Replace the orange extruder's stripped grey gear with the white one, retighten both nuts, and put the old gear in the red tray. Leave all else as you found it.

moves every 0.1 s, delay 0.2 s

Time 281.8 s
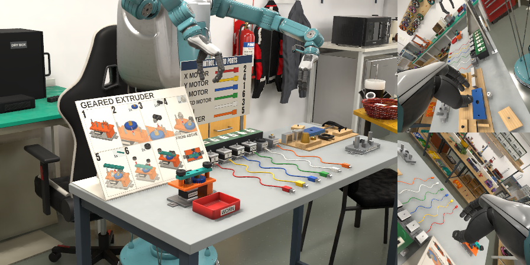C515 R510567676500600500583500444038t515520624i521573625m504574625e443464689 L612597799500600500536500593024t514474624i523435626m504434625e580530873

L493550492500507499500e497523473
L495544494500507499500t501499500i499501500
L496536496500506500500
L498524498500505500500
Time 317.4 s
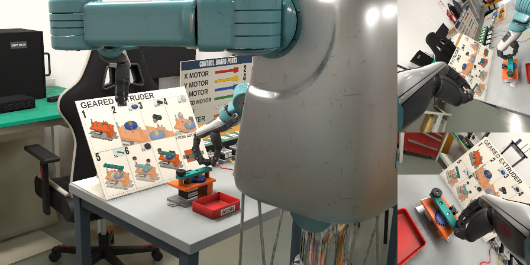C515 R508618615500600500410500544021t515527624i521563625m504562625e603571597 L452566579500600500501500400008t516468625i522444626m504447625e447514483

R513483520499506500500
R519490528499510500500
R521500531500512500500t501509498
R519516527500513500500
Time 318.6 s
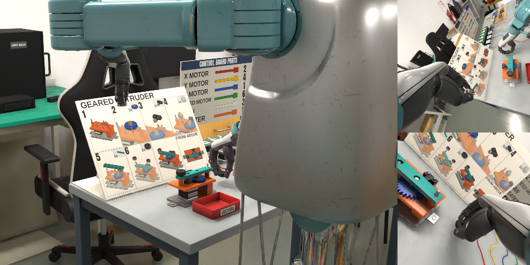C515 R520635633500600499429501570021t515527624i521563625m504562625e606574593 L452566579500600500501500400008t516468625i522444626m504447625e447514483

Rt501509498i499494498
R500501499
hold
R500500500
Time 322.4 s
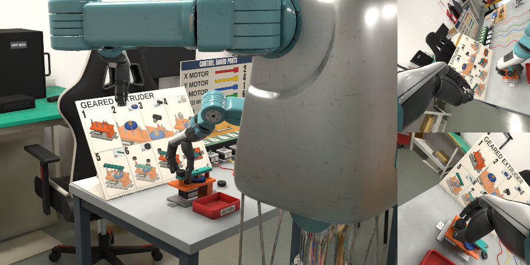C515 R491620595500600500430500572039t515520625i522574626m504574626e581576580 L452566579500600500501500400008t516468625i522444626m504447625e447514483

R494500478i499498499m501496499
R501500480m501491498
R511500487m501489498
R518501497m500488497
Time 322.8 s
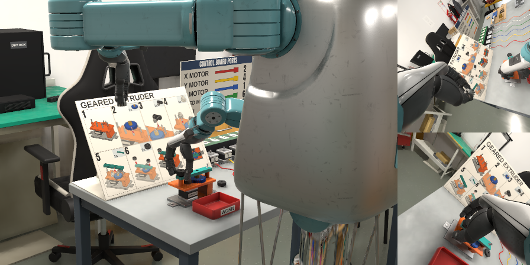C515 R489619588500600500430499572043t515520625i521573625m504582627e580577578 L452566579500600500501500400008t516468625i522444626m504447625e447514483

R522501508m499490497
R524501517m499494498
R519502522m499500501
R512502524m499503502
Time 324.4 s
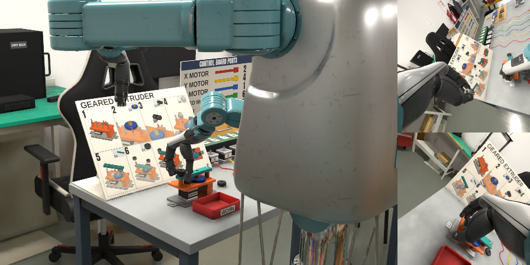C515 R490619586499600500430499571041t515520625i521574626m505578626e580578577 L452566579500600500501500400008t516468625i522444626m504447625e447514483

R524502519500501499500
R520503523m498502501 Lt501490497m501502499
R511502524m499504501
R502502522i499507501m500504501
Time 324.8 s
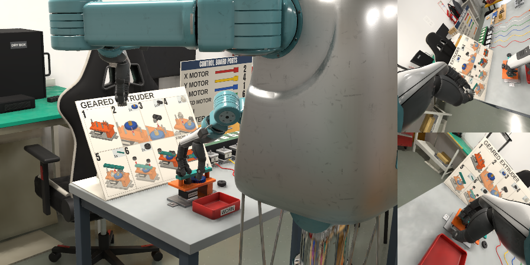C515 R498618589499600500429500571034t515520625i522569625m504568624e588579579 L452565579500600500501500400008t516468625i522444626m504447625e447514483

R492501514i499508501m500504501
R484501505i500508501
R480500494i500504500
R478499485
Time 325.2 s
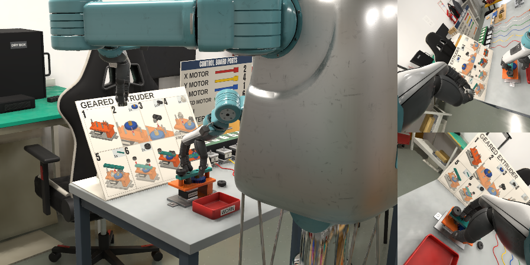C515 R498619597500600500430500571038t515520625i520573626m504572625e589578582 L452566579500600500501500400008t516468625i522444626m505446625e447514483

R481499479i502500499
R488500478i502496499
R497501478i501497500m502495499
R506501482i500497500m502492498e504503496
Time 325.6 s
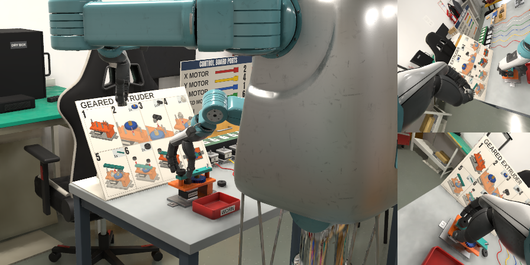C515 R490619592500600500430500572043t515520625i521577625m503579627e581577579 L452566579500600500501500400008t516468625i522444626m505446625e447514483

R514501490m501490498
R520501501m500490498
R524501511m499491498
R525502520
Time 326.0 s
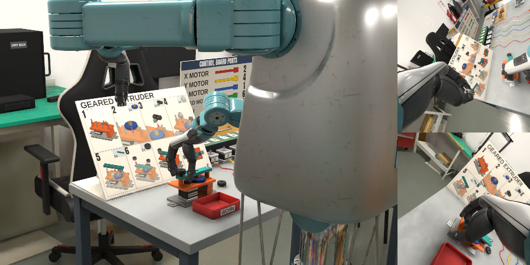C515 R492618585499600500429500571040t515520625i522574625m506576626e582578577 L452566579500600500501500400008t516468625i522444626m505446625e447514483

R519503524m499502501
R510503525m499504501
R500503520i499507501m499505501
R491502513i499509502 Lt502491498i499508498
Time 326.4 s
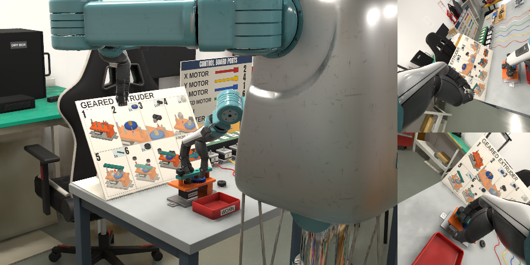C515 R500618592499600500430499571033t515520625i522567624m505568624e590579580 L452565579500600500501500400008t516468625i522444626m505446625e447514483

R483500502i500508502
R479499492i500506501
R478499483
R482500478i501498500
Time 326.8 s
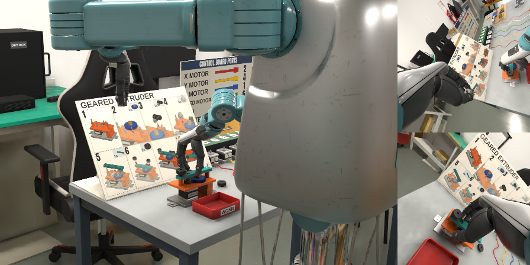C515 R496619597500600500430500572039t515520625i520576626m504573625e587578582 L452566579500600500501500400008t516468625i521444627m505446625e447514483

R490500477i501496500
R498501478i501496500e497502494
R508501484i500497499m501491499
R516501493m501490499
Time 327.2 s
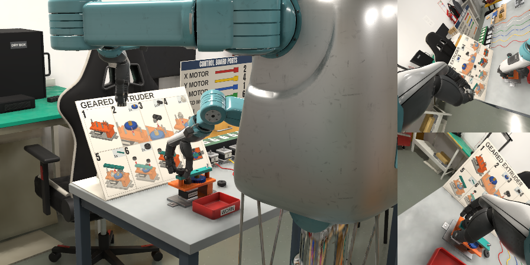C515 R489618589500600500430500572043t515520625i521576626m503580626e580577577 L452566579500600500501500400008t516468625i521444627m505446625e447514483

R522502503m500491499
R524502513m499492498
R524503522
R519503525m499503501
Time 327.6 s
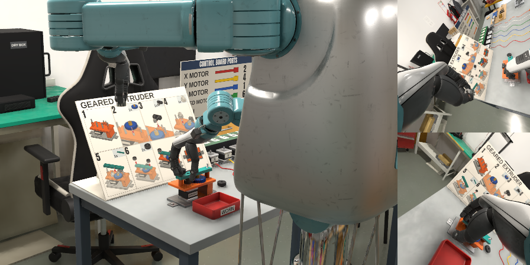C515 R494618586499600500429499570036t515520625i521574625m506568624e584579577 L452565578500600500501500400008t516468625i521444627m505446625e447514483

R509503525m499504502
R498503519i500507501m500505501
R489501509i501506502m500504501
R484499501i501502501
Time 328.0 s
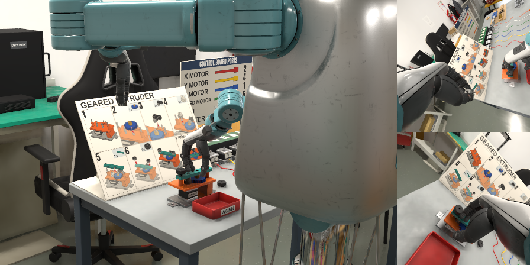C515 R500618595499600500430500571035t515520625i520571625m504570625e591579582 L452566579500600500501500400008t516468625i521444627m505447625e447514483

R488500497m500501500
hold
Ri500496499
Ri500495499
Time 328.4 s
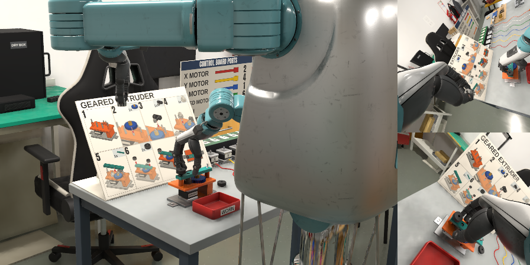C515 R495619596500600500430500572040t515520625i521578626m504573625e585577582 L452566579500600500501500400008t516468625i521444627m505447625e447514483

Ri500494499
R497500495i500493499
R488500487i500493499
R485500481i500492499
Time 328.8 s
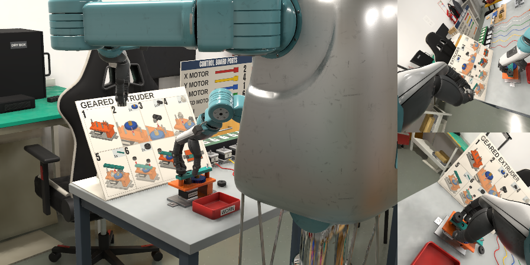C515 R495619596500600500430500572040t515520625i521577626m504573625e585577582 L452566579500600500501500400008t516468625i521444627m505447625e447514483

R489501478i500492499
R497501479i500497500
R507501484i500502501m500493499
R514501492i500503501m499494499e512504501
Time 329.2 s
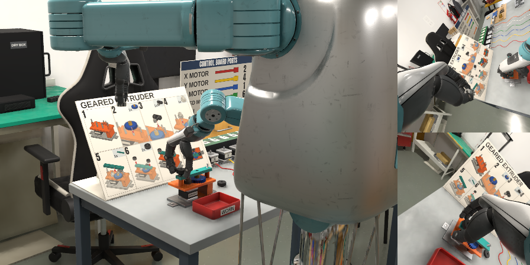C515 R489618589500600500430500571039t515520625i521570625m505578626e580577578 L452566579500600500501500400008t516468625i521444627m505447625e447514483

R519501501i500503500m499496499
R522502510
R524503519
R523505527
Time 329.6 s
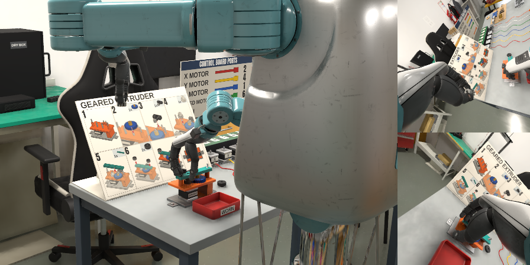C515 R493618585499600500429499570038t515520625i521573625m506572625e583579577 L452566579500600500501500400008t516468625i521444627m505447625e447514483

R513503525m498505502
R501502520i500506501m500503501
R490501511i500505501m500503501
R484500502
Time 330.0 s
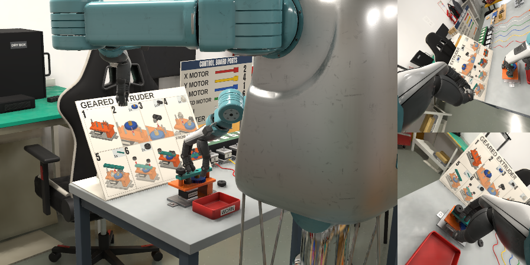C515 R500618595499600500430500571036t515520625i521571625m503571625e591579581 L453565579500600500501500400008t516468625i521444627m505447625e447514483

R480500493
R475500485
R471500480i501495500
R481500491i500495500
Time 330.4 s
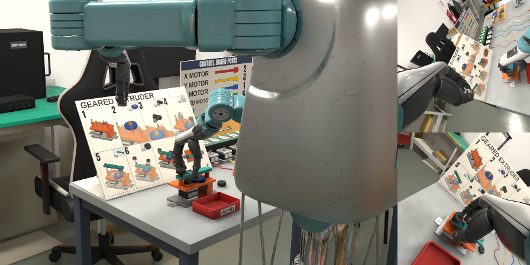C515 R493618595500600500430500572041t515520625i521579626m504573626e585577581 L452566579500600500501500400008t516468625i521444627m505447625e447514483

R500501510i500498500
R511502520e511498512
R508501512e509499509
R502500503
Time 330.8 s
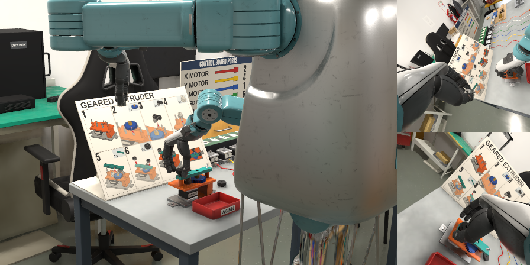C515 R489619595500600500430500572039t515520625i521573626m504574626e578576579 L452566579500600500501500400008t516468625i521444627m505447625e447514483

hold
hold
hold
Rt500504500i500496500m501496500
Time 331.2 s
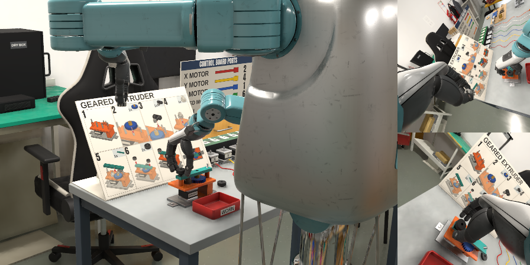C515 R490619596500600500430500571038t515520625i521573626m504574626e580576581 L452566579500600500501500400008t516468625i521444627m505447625e447514483

Rt500506500i500494500m501494500
Rt500506500i500494500m500494500
Rt500506500i500493500m500494500 Lt502491497i499509496m499501499
Rt500505500i500493500m500494500
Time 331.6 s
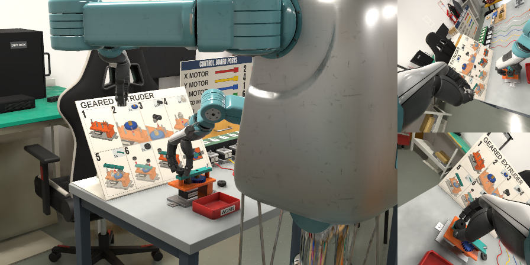C515 R490619596500600500430500571030t515524625i521569626m504569626e580576581 L452566579500600500501500400008t516468625i521444627m505447625e447514483

Rt500505500i500493500m500494500
Rt500500499i500499499m500494499
Rt501505498i500495498m500499499
Rt501511497i499492497m500498498
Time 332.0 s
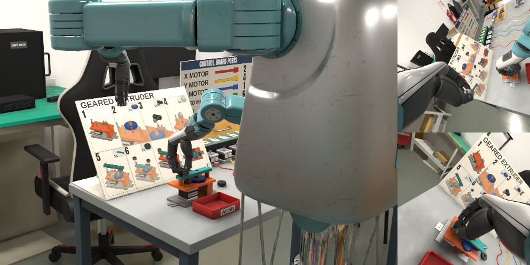C515 R490619596500600500430500571022t515527625i521564627m504563626e580576581 L452566579500600500501500400008t516469625i521444626m504447624e447514483

Rt501515496i499490497m500497498 Lt502489497
R500500500500497500500t501514497
R500500500500483500500
R500499500500469500500
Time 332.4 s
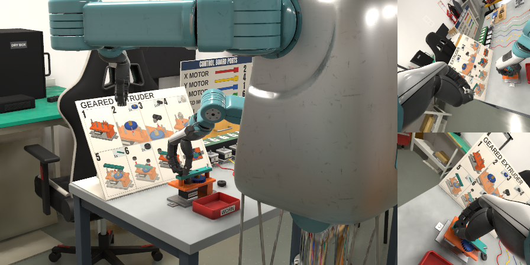C515 R490619596500600500430500571021t515528624i521563626m504563625e580576581 L452566579500600500501500400008t516469625i521444626m504447624e447514483

R501494501500472500500t502514496i500489497 Li499509497
R501489500500484500500t502515496m500496498
R499484499500493500500 Lt502488497i499510497
R497481495
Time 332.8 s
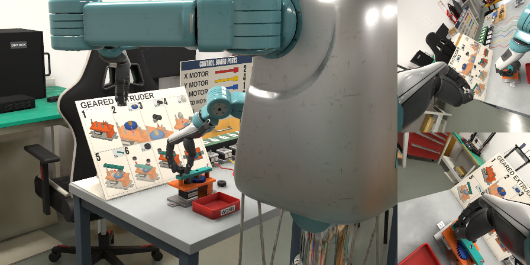C515 R490618596500600500410500544020t515528624i522563626m504563625e584573588 L452566579500600500501500400008t516469624i521444626m504447624e447514483

R493482485499503500500
R487486473499508500500 Li499511496m501502500
R484495465500511500500
R484507464501512500500e479506473
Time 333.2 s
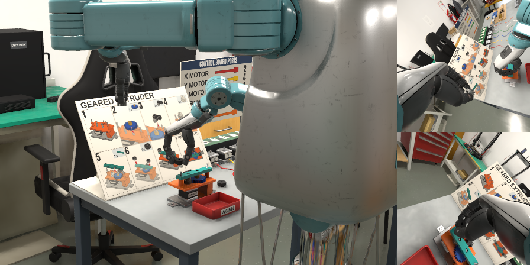C515 R488610592500600499410500544020t515528624i522563626m504563625e583572589 L452566579500600500501500400008t516468625i521443627m504447624e447514483

R487525470500513500500e484506472 Lm500502499
R491539478500514500500e488507471
R495547487500512500500
R497548492500510500500e492503483
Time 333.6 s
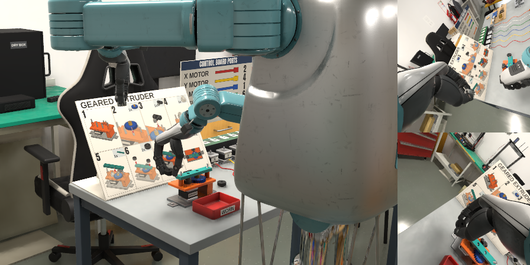C515 R482616579500600499419501559020t515528624i522563626m504563625e575575578 L452565579500600500501500400008t516468625i521444626m504447625e447514483

R498543496500508501500e491497495
R500535499501506501500e491494502
R500524501e493495503
R500516501500501500500e495497502
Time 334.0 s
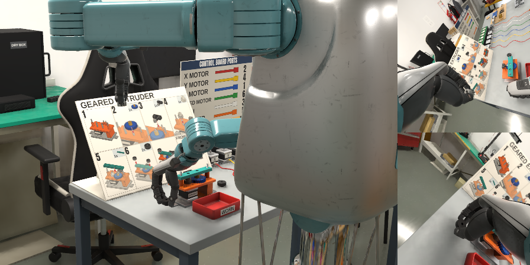C515 R481635575500600500429500570020t515528624i522563626m504563625e571575571 L452565579500600500501500400008t516468625i521444626m504447625e447514483

R500507501
hold
hold
R500500500500501500500t501507499i499494499m500498500
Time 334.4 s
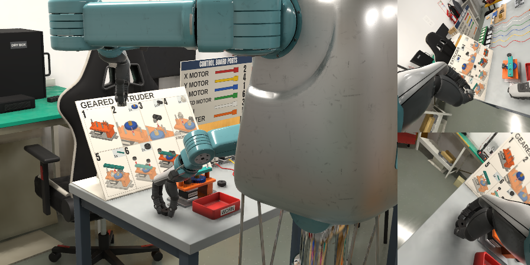C515 R481641576500600500430500571020t515528624i522563626m504563625e568574572 L452566579500600500501500400008t516468625i521444626m504447625e447514483

Rt501500500i500499500m500499500e498497503
Rt500499500i500501500m500501500
Rt500499500i500502500m500502500e498497507
Rt500499500i500502500m500503500
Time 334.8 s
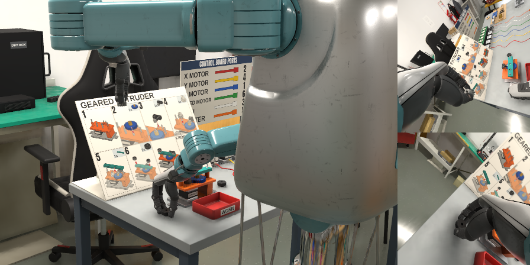C515 R481641576500600500430500572022t515526625i522564626m504563625e568574572 L452565579500600500501500400008t516468625i521444626m504447625e447514483

R500499500t500498500i500503500m500503500e498496506 Lt501488497
R500493500t500496500i500507499m500505500e499494509
R500483500t500497500e501495512
R501469501i499503500e505496515
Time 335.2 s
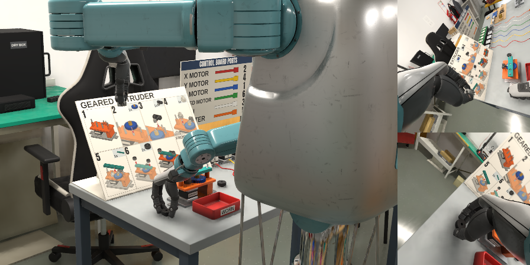C515 R481640576500600500430500572027t515525625i522567626m503567625e567572574 L452565579500600500501500400008t516468625i521444626m504447625e447514483

R502457504i499500500e506494518
R505452509m501501500
R509453515
R516460526
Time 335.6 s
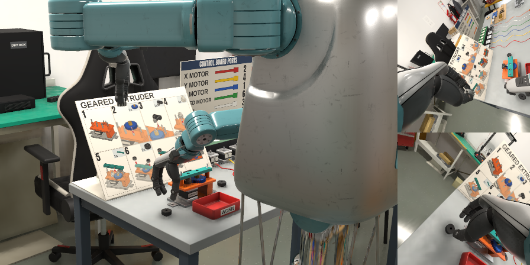C515 R482626577500600500430500572033t515522625i521571626m504570625e569570581 L452565579500600500501500400008t516468625i521444626m504447625e447514483

R522471535
R526485542t500501500
R527498544
R526509540
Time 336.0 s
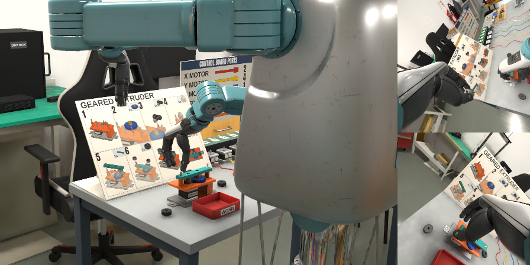C515 R489611589500600500430499572033t515522625i521571625m504571625e575567591 L452566579500600500501500400008t516468625i521444626m504447625e447514483

R521515533
R513520521
R506522510
R502520503
